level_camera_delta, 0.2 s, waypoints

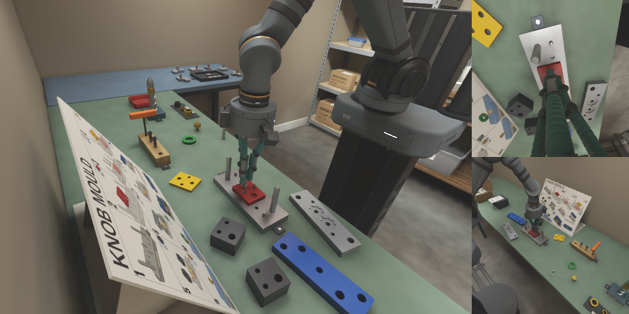R 52 381 492, 0 100 0, 42 0 91, 8. Base. Camera 1266, 4 55 83, 100 -7 0

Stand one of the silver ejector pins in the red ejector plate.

R500505500500500501492
